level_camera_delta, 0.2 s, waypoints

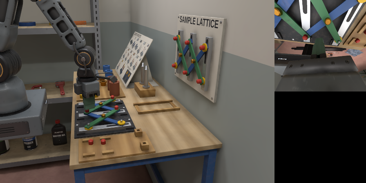R -183 361 829, 0 100 0, 55 0 -83, 0. Base. Camera 440, 0 34 94, 100 0 0

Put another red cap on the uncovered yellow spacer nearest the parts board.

R540500420499450500523 B500500500
